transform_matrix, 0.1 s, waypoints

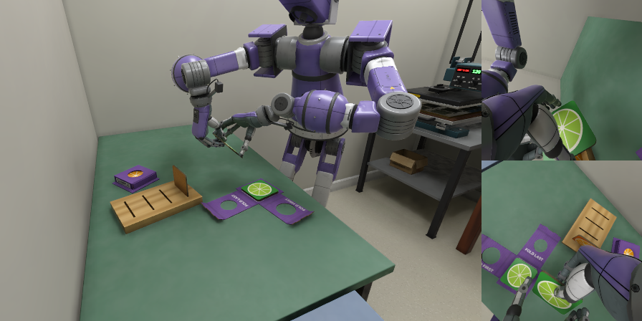R 442 -137 177, -66 26 -70, 66 -24 -71, 0, tips 15 38 125, 21 54 125, 3 51 126, -12 51 121. L 405 -128 156, 53 -35 -77, 33 93 -19, 96, tips 15 15 121, 20 -105 124, 4 -109 124, -13 -110 121. Base. Camera 1069 348 491, -75 -49 -44, -55 84 0
right matrix: 0.353 0.661 -0.662 0.442 0.935 -0.240 0.259 -0.137 0.012 -0.711 -0.703 0.177; gripper: 0.000; thumb: 0.015 0.038 0.125; index: 0.021 0.054 0.125; middle: 0.003 0.051 0.126; ring: -0.012 0.051 0.121
left matrix: -0.783 0.326 0.530 0.405 0.151 0.926 -0.346 -0.128 -0.604 -0.191 -0.774 0.156; gripper: 0.096; thumb: 0.015 0.015 0.121; index: 0.020 -0.105 0.124; middle: 0.004 -0.109 0.124; ring: -0.013 -0.110 0.121
base: 0.000 0.000 0.000

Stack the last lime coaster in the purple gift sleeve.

right matrix: 0.353 0.666 -0.657 0.442 0.936 -0.241 0.258 -0.137 0.014 -0.705 -0.709 0.177; thumb: 0.015 0.047 0.122; index: 0.020 0.048 0.123; middle: 0.004 0.047 0.124; ring: -0.012 0.050 0.121
left matrix: -0.784 0.328 0.527 0.408 0.151 0.924 -0.351 -0.129 -0.602 -0.196 -0.774 0.151; thumb: 0.015 0.011 0.123; index: 0.021 -0.100 0.125; middle: 0.004 -0.103 0.125; ring: -0.013 -0.104 0.122
